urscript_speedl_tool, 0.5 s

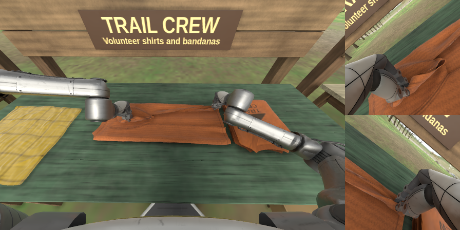R 251 482 495, 0 98 19, 0 -19 98, 0, tips 17 42 135, 26 54 136, 3 53 135, -11 51 132. L -234 477 405, 0 99 10, 0 10 -99, 0, tips 17 -41 135, 26 -55 136, 9 -55 136, -11 -52 132. Base. Head 0 48. Camera 1320, 0 75 67, 100 0 0

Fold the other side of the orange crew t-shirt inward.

speedl(in_tool([0.000, 0.001, -0.006, 0.17, 0.00, 0.00]), a=5) # right
rq_move(99) # right
set_thumb([-0.023, -0.147, 0.040]) # right
set_index([0.012, 0.122, 0.021]) # right
set_middle([0.002, 0.095, 0.014]) # right
set_ring([0.000, 0.077, 0.000]) # right
speedl(in_tool([0.006, -0.001, -0.006, -0.14, 0.00, 0.00]), a=5) # left
rq_move(95) # left
set_thumb([-0.023, 0.152, 0.041]) # left
set_index([0.016, -0.118, 0.021]) # left
set_middle([0.002, -0.100, 0.012]) # left
set_ring([0.000, -0.071, 0.000]) # left
set_base([0.000, 0.000, 0.000])
set_head([0.00, 0.00])
